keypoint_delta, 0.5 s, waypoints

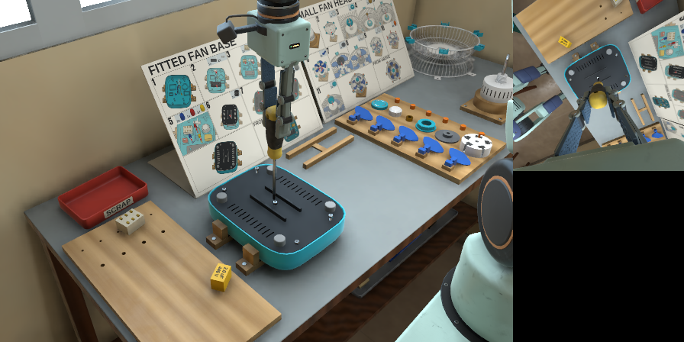R 29 439 745, 0 100 1, -50 -1 87, 31. Base. Camera 1469, -1 59 81, 100 1 0

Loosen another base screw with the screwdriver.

R500500498452501510552501490 B500500500
